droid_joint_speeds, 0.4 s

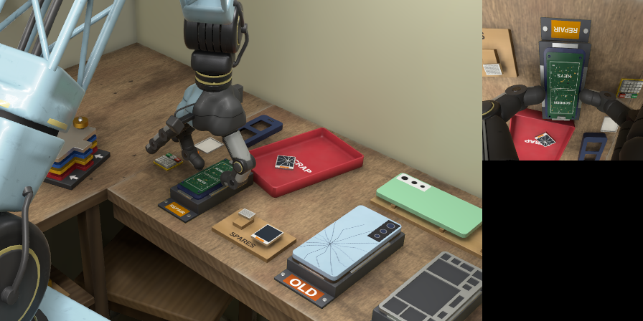R joints -4 39 13 109 -14 34 -56, 672 151 38, -1 1 -100, 15 99 0, 47, tips 0 -36 158, 30 125 157, 0 34 160, -30 125 157. Torso joints 475. Camera -268 -545 806, 70 47 -53, 57 -82 2

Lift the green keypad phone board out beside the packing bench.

[0.00, 0.01, 0.00, 0.00, 0.00, -0.01, 0.00, 0.71, 0.000, 0.005, 0.000, 0.000, 0.000, 0.000, 0.000, -0.010, 0.000, 0.000, 0.000, 0.000, 0.000]
